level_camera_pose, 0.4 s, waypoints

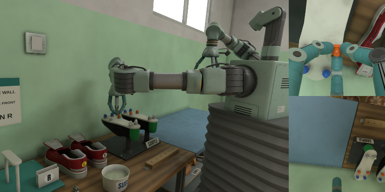R 372 40 1130, 0 100 0, -86 0 -51, 142, tips 0 -82 147, 71 41 147, -71 41 147. L -129 268 997, 2 100 0, 12 0 -99, 12, tips 0 14 146, 13 -7 146, -11 -6 146. Base. Camera 483, 1 17 99, 100 -6 0
R593510532500600500414500449142t500500500i500500500m500500500 L468567499502600500512500401012t500500500i500500500m500500500 B500500500

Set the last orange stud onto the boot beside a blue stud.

L460567505500600500560500420000t500492496i491506494m510506495
